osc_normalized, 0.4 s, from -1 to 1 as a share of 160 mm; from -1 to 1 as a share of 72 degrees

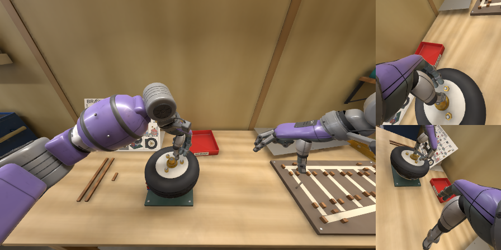R 416 -266 1070, 0 0 -100, 70 71 0, 96, tips 15 -12 123, 23 106 124, 6 106 125, -10 40 66. L 472 27 1023, -22 14 -97, -82 52 26, 20, tips 15 -30 125, 24 -64 126, 6 -65 126, -10 -41 65. Base. Head 0 34. Camera 164 0 1359, 83 0 -57, 0 -100 0

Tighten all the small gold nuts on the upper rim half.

[0.000, 0.000, 0.000, 0.000, 0.000, 0.000, -1.00, 0.000, 0.000, 0.000, 0.000, 0.000, 0.000, 0.000, 0.000, 0.000, 0.000, 0.000, 0.000, 0.119, 0.242, -0.013, 0.000, -0.001, -0.166, 0.59, 0.000, 0.000, 0.000, 0.000, 0.000, 0.000, 0.000, 0.004, -0.006, 0.000, 0.000, 0.000, 0.000, 0.000, 0.000, 0.000, 0.000]
